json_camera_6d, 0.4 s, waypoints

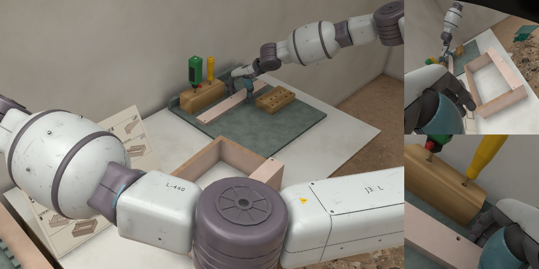R 160 -164 1848, 0 77 64, -72 -45 54, 57, tips 22 18 153, 33 95 155, 9 96 154. L -254 101 934, -1 77 63, -59 51 -63, 51, tips 21 -22 153, 30 -93 155, 6 -93 155. Base. Camera 1078, 0 -77 -63
{"right": {"position": [0.160, -0.164, 1.848], "rotation": [-0.697, 0.454, -0.555, -0.717, -0.446, 0.536], "gripper": 0.057, "thumb": [0.022, 0.018, 0.153], "index": [0.033, 0.095, 0.155], "middle": [0.009, 0.096, 0.154]}, "left": {"position": [-0.254, 0.101, 0.934], "rotation": [0.806, 0.380, -0.454, -0.592, 0.508, -0.626], "gripper": 0.051, "thumb": [0.021, -0.022, 0.153], "index": [0.030, -0.093, 0.155], "middle": [0.006, -0.093, 0.155]}, "base": [0.000, 0.000, 0.000]}

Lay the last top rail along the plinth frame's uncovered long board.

{"right": {"position": [0.159, -0.163, 1.849], "rotation": [-0.697, 0.454, -0.555, -0.717, -0.447, 0.535], "gripper": 0.048, "thumb": [0.022, 0.024, 0.153], "index": [0.033, 0.095, 0.155], "middle": [0.009, 0.088, 0.154]}, "left": {"position": [-0.254, 0.101, 0.934], "rotation": [0.806, 0.380, -0.454, -0.592, 0.507, -0.627], "gripper": 0.051, "thumb": [0.021, -0.022, 0.153], "index": [0.030, -0.093, 0.155], "middle": [0.005, -0.093, 0.155]}, "base": [0.000, 0.000, 0.000]}
